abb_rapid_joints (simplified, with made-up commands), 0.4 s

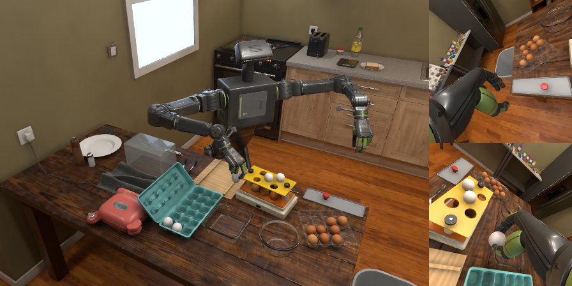R joints 103 74 -108 130 -112 50 -145, 415 -221 967, 1 2 -100, 87 49 2, 31, tips 16 23 124, 24 68 126, 6 70 125, -10 43 55, -22 42 50. L joints 111 71 -104 98 91 -59 12, 522 351 1052, 0 0 -100, -95 30 0, 34, tips 15 -22 124, 24 -71 125, 6 -71 125, -10 -40 66, -21 -39 60. Torso joints 420. Base. Camera 1577 -769 1910, -80 30 -52, 35 94 1
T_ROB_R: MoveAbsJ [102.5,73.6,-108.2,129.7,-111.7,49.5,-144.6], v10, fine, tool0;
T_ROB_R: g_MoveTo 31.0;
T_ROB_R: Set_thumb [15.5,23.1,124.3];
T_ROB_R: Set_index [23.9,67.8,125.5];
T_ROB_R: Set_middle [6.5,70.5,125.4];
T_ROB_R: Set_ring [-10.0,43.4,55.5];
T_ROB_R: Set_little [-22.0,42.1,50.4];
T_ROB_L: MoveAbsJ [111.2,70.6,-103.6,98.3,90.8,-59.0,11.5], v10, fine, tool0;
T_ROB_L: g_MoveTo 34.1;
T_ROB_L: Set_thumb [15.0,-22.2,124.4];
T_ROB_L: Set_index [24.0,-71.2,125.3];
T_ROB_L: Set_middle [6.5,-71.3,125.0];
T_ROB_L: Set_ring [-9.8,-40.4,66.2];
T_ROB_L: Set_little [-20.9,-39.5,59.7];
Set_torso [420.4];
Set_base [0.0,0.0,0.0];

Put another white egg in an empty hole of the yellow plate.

T_ROB_R: MoveAbsJ [104.1,60.4,-104.1,131.6,-106.4,49.0,-141.4], v300, fine, tool0;
T_ROB_R: g_MoveTo 16.0;
T_ROB_R: Set_thumb [17.1,41.0,120.2];
T_ROB_R: Set_index [22.9,58.9,123.5];
T_ROB_R: Set_middle [6.4,62.1,122.9];
T_ROB_R: Set_ring [-10.3,42.7,55.7];
T_ROB_R: Set_little [-21.4,41.6,50.7];
T_ROB_L: MoveAbsJ [111.3,70.5,-103.5,98.2,91.0,-59.2,11.5], v10, fine, tool0;
T_ROB_L: g_MoveTo 34.0;
T_ROB_L: Set_thumb [15.0,-21.4,124.0];
T_ROB_L: Set_index [24.0,-71.0,125.3];
T_ROB_L: Set_middle [5.8,-71.8,125.6];
T_ROB_L: Set_ring [-9.9,-40.3,65.3];
T_ROB_L: Set_little [-21.4,-39.5,59.0];
Set_torso [419.0];
